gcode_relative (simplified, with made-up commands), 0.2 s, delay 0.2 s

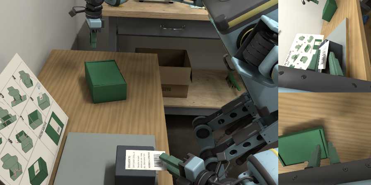R 666 -103 884, 4 1 -100, 29 -96 0, 20. L 390 523 815, 68 -71 -18, -25 1 -97, 24. Base. Camera 496 1166 1450, -3 -84 -54, -100 0 5

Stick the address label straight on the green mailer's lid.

T2 G91 G1 X-0.3 Y0.6 Z1.4 A0.0 B0.0 C0.0 S0.1
